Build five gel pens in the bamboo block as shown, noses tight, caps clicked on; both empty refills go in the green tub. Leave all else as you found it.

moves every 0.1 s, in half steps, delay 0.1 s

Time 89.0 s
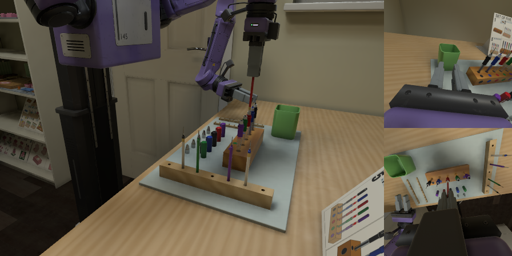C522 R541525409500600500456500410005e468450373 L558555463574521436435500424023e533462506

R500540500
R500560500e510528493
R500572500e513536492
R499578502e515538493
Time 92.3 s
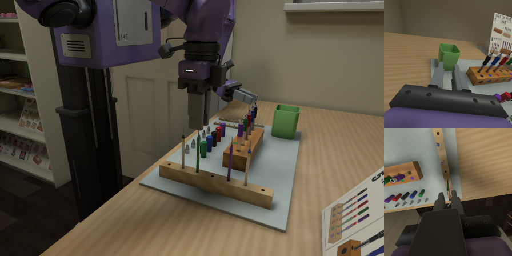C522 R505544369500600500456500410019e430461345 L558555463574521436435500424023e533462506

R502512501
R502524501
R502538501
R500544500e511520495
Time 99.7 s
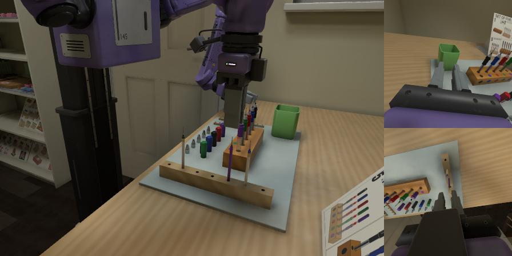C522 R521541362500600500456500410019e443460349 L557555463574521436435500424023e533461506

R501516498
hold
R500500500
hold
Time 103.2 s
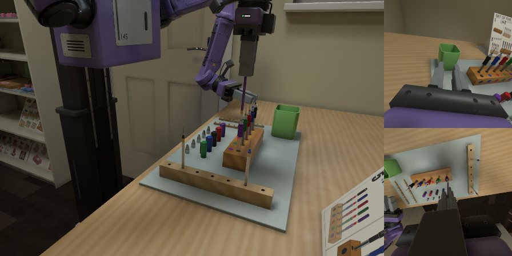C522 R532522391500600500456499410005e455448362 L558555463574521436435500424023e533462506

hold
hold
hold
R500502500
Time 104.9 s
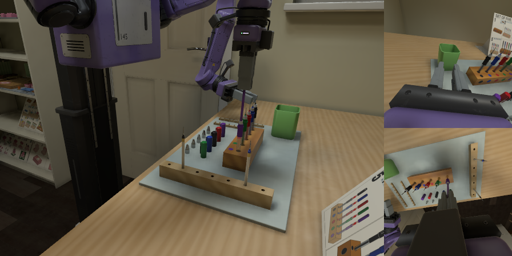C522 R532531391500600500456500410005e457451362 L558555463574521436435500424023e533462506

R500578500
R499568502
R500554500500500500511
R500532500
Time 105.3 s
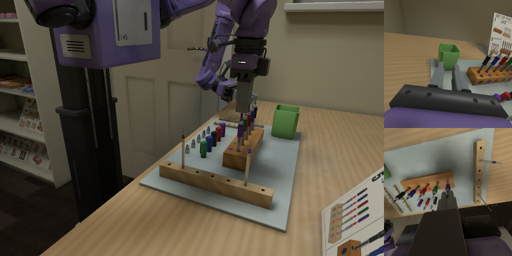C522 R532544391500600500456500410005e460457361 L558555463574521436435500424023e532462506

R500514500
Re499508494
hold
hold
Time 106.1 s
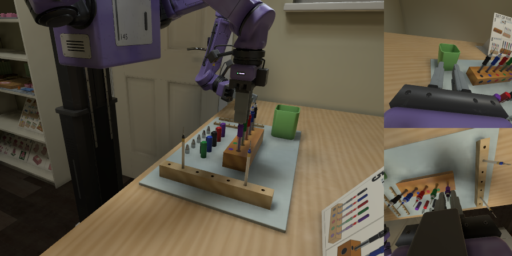C522 R532548391500600500458500409016e461459361 L558555463574521436435500424023e533462506

R490440535500406500503e487494494
R481458565500392500500e500504497
R473486589499386502500e513518502
R469508606499386502500
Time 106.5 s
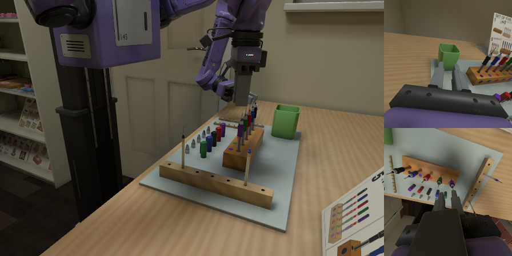C522 R530539396500600500509500400019e459458359 L557555463574521436435500424023e532462506

R468514610500386500504
R468514610500388500500e534520522
R468512607500388500500e537526524
R468514607500388500500e542530530
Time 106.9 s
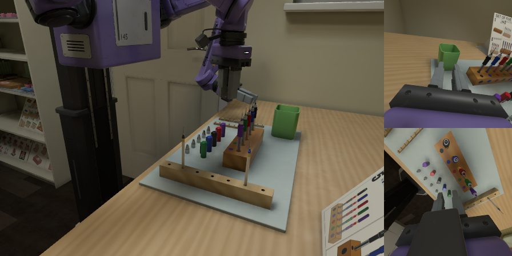C522 R525540415500600500571500430023e464461362 L558555463574521436435500424023e533462506

R469518606502388501504e544534534
R470536601502386501500e546548535
R473554586500386500500e543560533
R480580562500388500500e536578526
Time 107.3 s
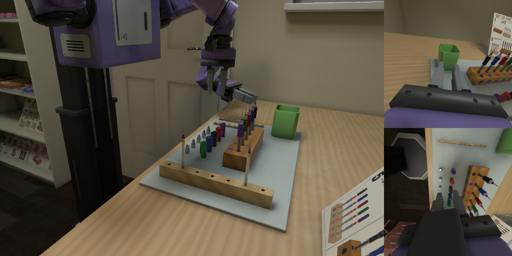C522 R519544434500600500600500492027e472467368 L558555463574521436435500424023e533462506

R488596538501388498500e522586513
R494604515502388501500e513594506 Le500500500
R498598503503390500500e503588502
R500576500500406500500e499572502
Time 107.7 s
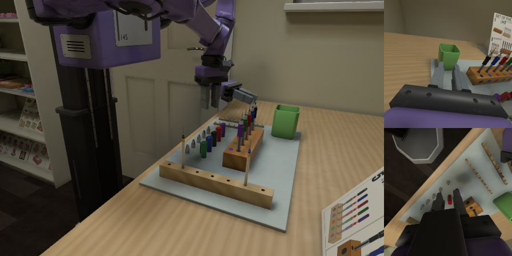C522 R517559443500600500582500558027e477482372 L558555463574521436435500424023e532462506

R501556498501428498500
R501530498500458497500
hold
hold
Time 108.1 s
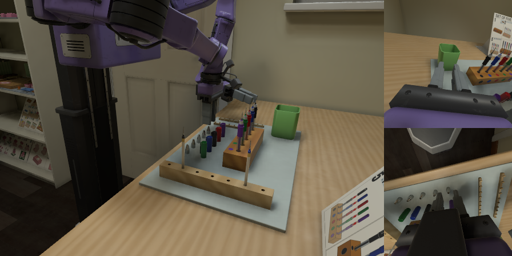C522 R517570443500600500545500589027e477492372 L558555463574521436435500424023e533462506

hold
hold
R499516502
R500534503
R499548504
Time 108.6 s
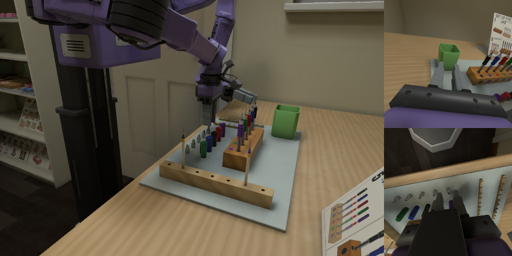C522 R517571443501600500544500590027e477492372 L558555463574521436435500424023e533462506

R500544503
R500530500
Re497514500
hold
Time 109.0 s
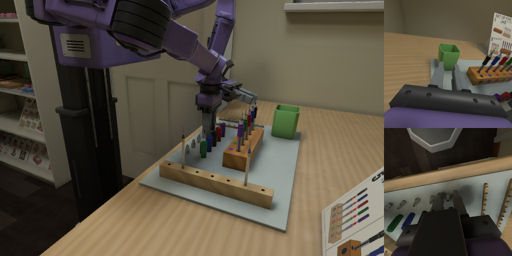C522 R517579443500600500544500590027e478496374 L558555463574521436435500424023e533462506

R500498500500500500473
hold
R500500500
hold
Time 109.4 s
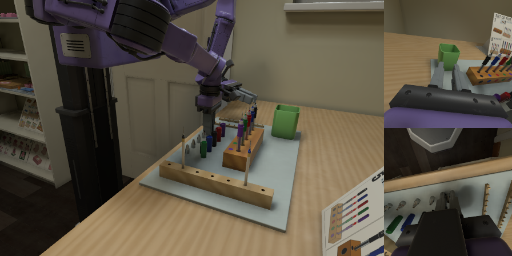C522 R517579443500600500544500590012e477497374 L558555463574521436435500424023e533462506

hold
hold
R500480500500490500500
R500458500500478500500 L500500497
R503424500500460500500e496468485 L492502484
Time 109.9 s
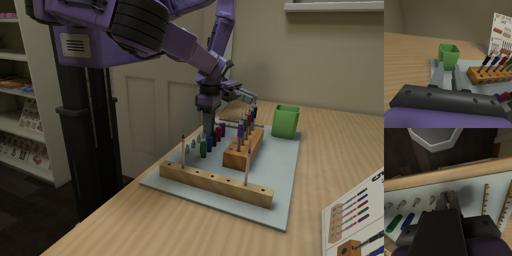C522 R517578443500600500541500591012e477497374 L558555463574521436435500424023e533462506

R508404496500450500500 L481504464
R521392488500442500500 L468506438
R539392479499440502500e499452492 L460506415
R558398470500440503500e501462498 L452508399
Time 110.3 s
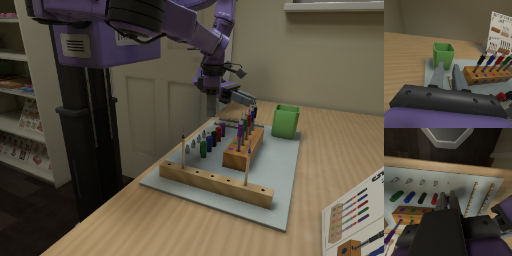C522 R519561442501600500512500599012e477490371 L554556456574521436435500424023e532463504

R572406465500440503500e503474502 L449510395
R582416460500440500500e507480510 L455510394
R587428457500440500500e510492514 L468510404
R592454453498440499500 L491510427
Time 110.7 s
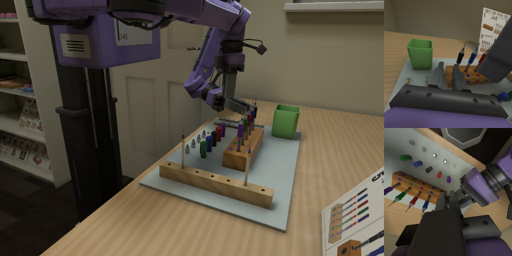C522 R532544436500600500475500597012e477484371 L546558437574521436435500424023e530468495

R591480455500442500500 L509506453
R578500462498450499500 L516504477
R557506475500462497500
R532504486500478497500
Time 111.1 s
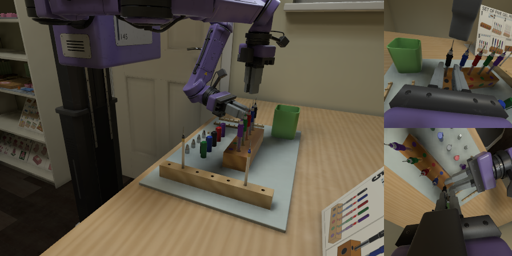C522 R547540428499600500444499583012e480485376 L547559429574521436435500424023e529472492

hold
R501502498
hold
hold
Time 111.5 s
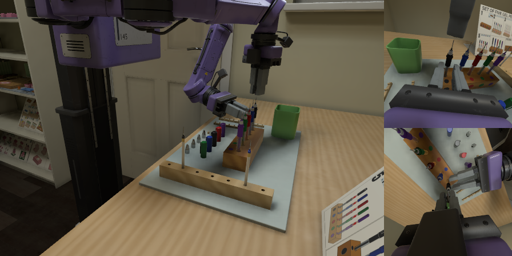C522 R549541427500600500438500579012e481486378 L547559429574521436435500424023e529472492

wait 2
R499500502 L500500500
R500504503500498500500 L502500501
R501508506 L503500500
R500512503 L504500498
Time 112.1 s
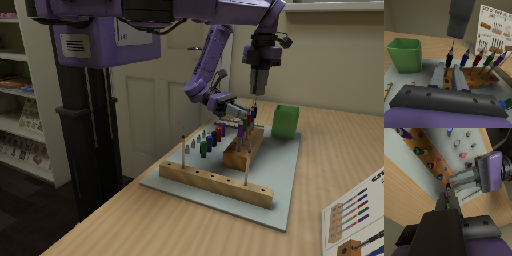C522 R549541427500600500438500579012e481486378 L547559429574521436435500424023e529472492

R499512502e498512499 L505500496
R500512500e497512498 L506500495
R500512500e500514503 L506500495
R500514500 L507498493
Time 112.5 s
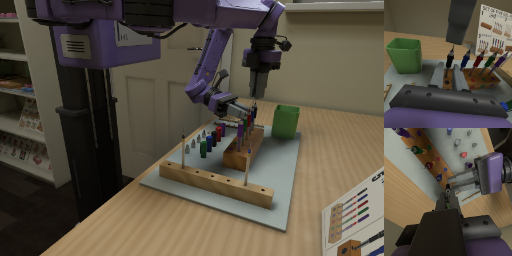C522 R549543427500600500438500578012e481488378 L548559428574521436435500424023e530472492

R499514502 L506500495
R499516502 L506502495
R500514500 L506500495
R500514500 L506498495
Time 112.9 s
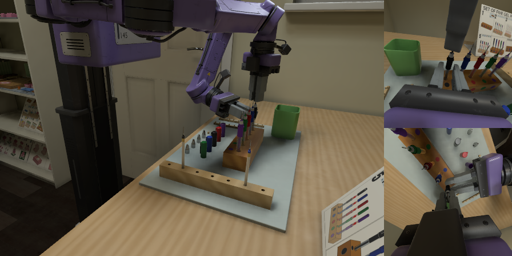C522 R549546428500600500438500578012e481490379 L549559427574521436435500424023e530472492

R500512500 L506498495
R500512500 L506498495
R500510500 L505500496
hold
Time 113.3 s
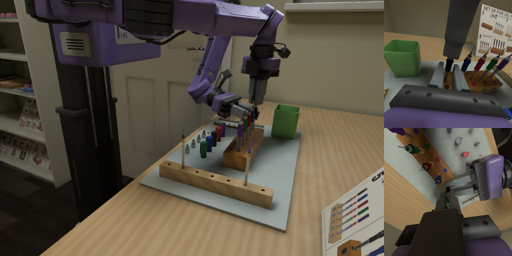C522 R549548428500600500438500578012e481491379 L550559426574521436435500424023e530472492

hold
hold
hold
L500500500500500500477
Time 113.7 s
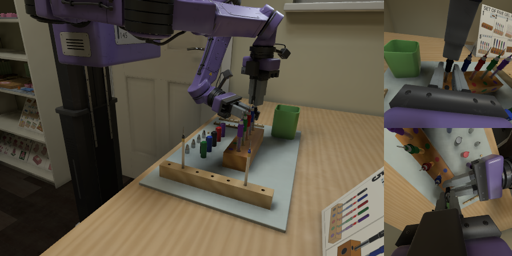C522 R549549428500600500438500578012e481491379 L551559426574521436435500424023e530472493

hold
hold
hold
R500502500500522500500
R500502500500566500500
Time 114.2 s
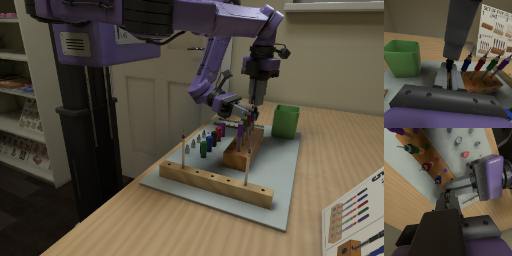C522 R549549428500600500438500578012e481491379 L551559426574521436435500424012e530472493

R500502500500606500500e501478498
R500502500500630500500
R500502500500634500500e503478502
R500502500500636500500
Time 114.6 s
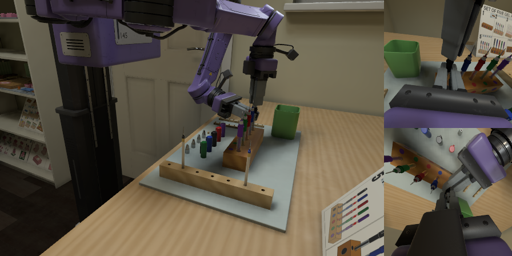C522 R549549428500600500485500599012e481488379 L551559426574521436435500424012e530472493

R500502500500636500500
R500502500500636500500e500468503
R500502500500636500500 L500500500
R500502500500636500500e504474508
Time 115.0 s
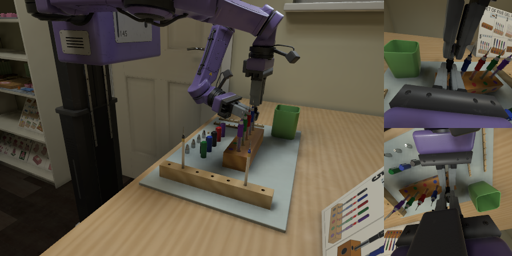C522 R549549428500600500563500577012e482482379 L551559426574521436435500424012e530472492

R500502500500636500500
R500502500500636500500e501470508
R500502500500636500500
R500502500500636500500e502472511
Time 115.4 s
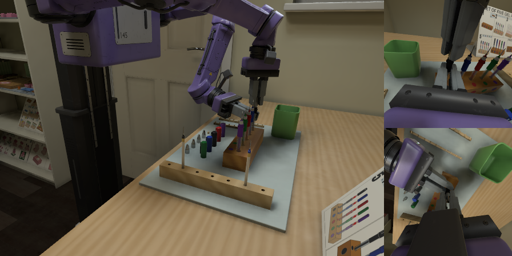C522 R549549428500600500600500505012e482476380 L551559426574521436435500424012e530472492

R500502500500636500500
R500502500500636500500
R500502500502636501500e500462520
R500502500500636500500
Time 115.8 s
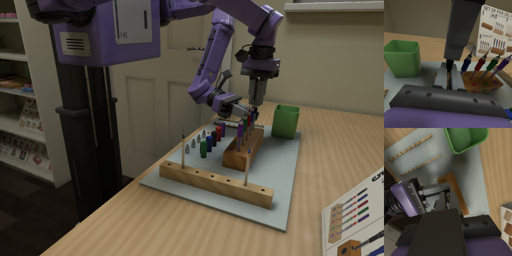C522 R549549428500600500571500429012e482470383 L551559426574521436435500424012e530472492

R500502500500636500500e500470520
R499502502500636500500
R499502502500636500500
R499502502500636500500e501468530
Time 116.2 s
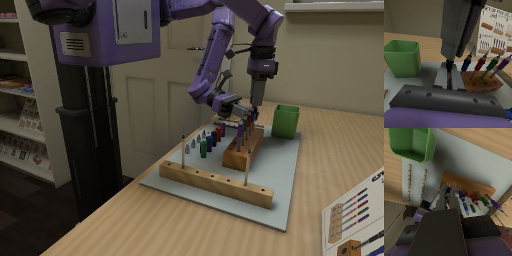C522 R550549428500600500495500400012e482464387 L551559426574521436435500424012e530472492

R499502502500634500500 L500500500500500500500
R500502500500636500500
R500502500500624500500e498472533
R500502500500604500500
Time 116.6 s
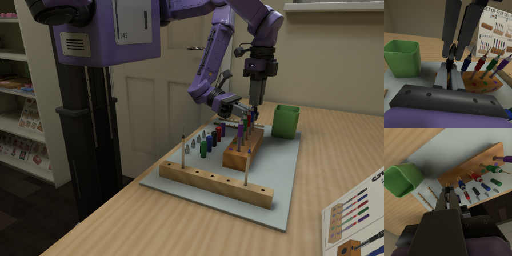C522 R549549427500600500423500437012e482457393 L551559426574521436435500424012e530472492

R500502500500572500510
R500502500500538500508
R500502500500514500500
hold
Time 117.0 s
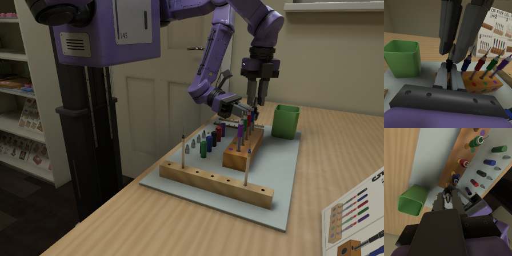C522 R549549427500600500401500483019e482454397 L551559426574521436435500424012e530472492

R500498500500478500500
R500498500500434500500e501514478
R500498500500394500500
R500500500500370500500e502534460
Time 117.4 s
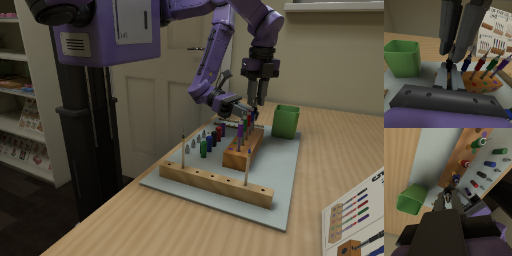C522 R549549428500600500404500471020e482455396 L551559426574521436435500424012e530472492

R500500500500364500500
R500502500500364500500
R500500500500364500500e500536468
R500500500500364500500
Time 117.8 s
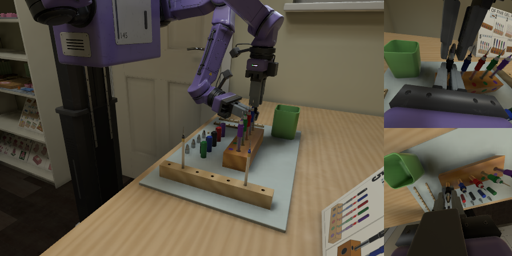C522 R549549428500600500455500411020e482461390 L551559426574521436435500424012e530472492

R500500500500364500500
R500500500500366500500e501536478
R500500500500366500500
R500500500500364500500e497542476
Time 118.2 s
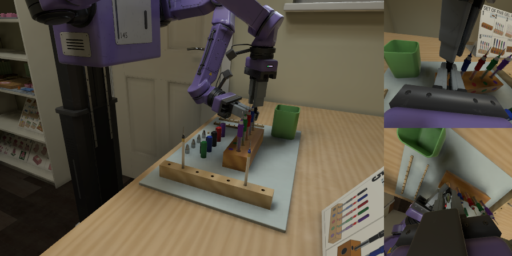C522 R549549428500600500536500407020e482467385 L551559426574521436435500424012e530472492

R500500500500364500500
R500500500500364500500
R500500500500364500500e498536486
R500500500500364500500
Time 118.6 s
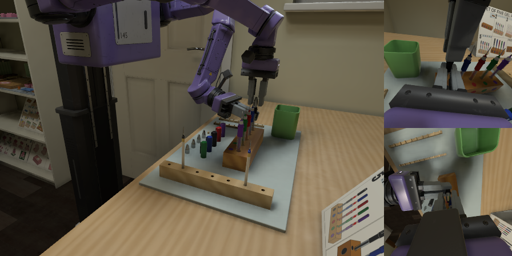C522 R549549427500600500593500464020e482473382 L551559426574521436435500424012e530472492

R500500500500364500500e496538488
R500500500500364500500
R499500502500364500500e497536490
R500500500500364500500
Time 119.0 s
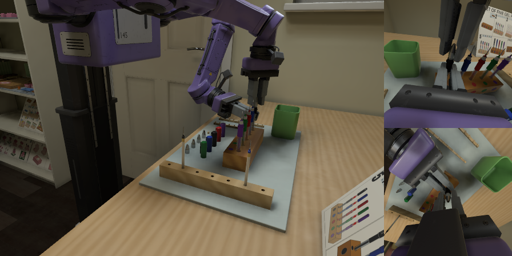C522 R549549428500600500589500545020e482480380 L551559426574521436435500424012e530472492

R500500500500364500500e498536496
R501500498500364500500
R500500500500364500500e497534498 L500500500
R500500500501366498500
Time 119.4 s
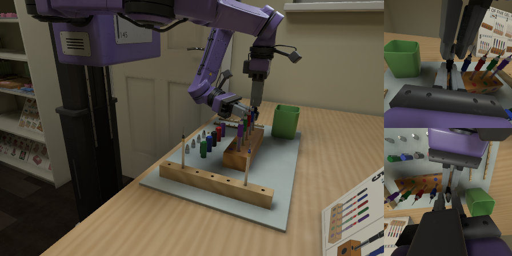C522 R549549428500600500527500596020e482485379 L551559426574521436435500424012e530472492

R500500500501376498500e498532499
R500500500500396500500
R500500500500428500500
R499500502500462500500
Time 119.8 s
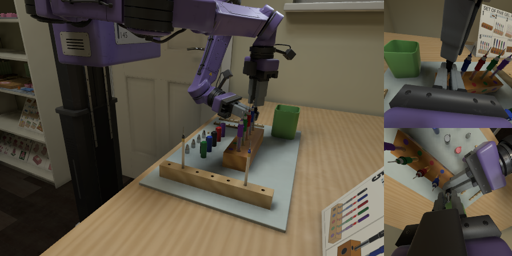C522 R549549427500600500452500588020e481491379 L551559426574521436435500424012e530472492

R500500500500486500500
hold
R500500500
hold
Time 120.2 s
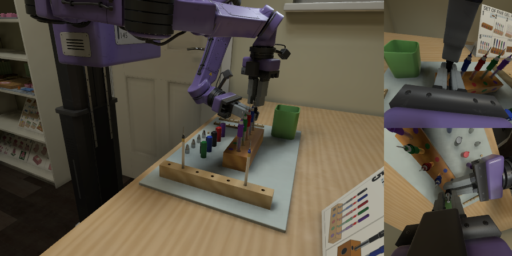C522 R550549427500600500438500578020e481491379 L551559426574521436435500424012e530472492

hold
R500500500500500500480
hold
hold
hold
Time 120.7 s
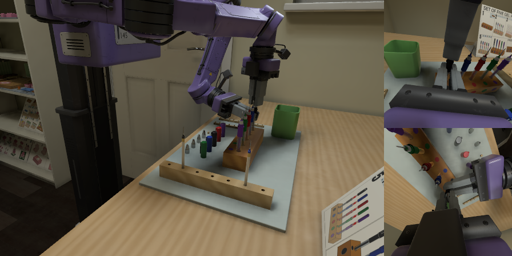C522 R549549428500600500438500578011e481491379 L551559426574521436435500424012e530472492

R500500500500506500500
R500500500500542500500
R500500500500586500500e500482497
R500500500500622500500
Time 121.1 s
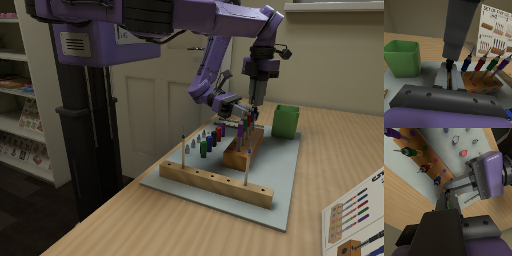C522 R549549428500600500449500586011e481491379 L551559426574521436435500424012e530472492

R500500500500634500500e501476498
R500500500500636500500
R500500500500632500500e503474502
R500500500499608502500
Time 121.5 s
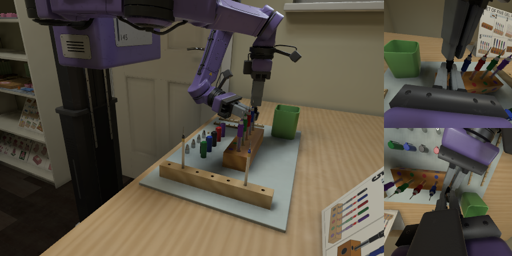C522 R549549428500600501527499596011e481486379 L551559426574521436435500424012e530472493

R500500500499578502500
R500500500499554502500e500490503
R498500499500546500500
R500500500500546500500
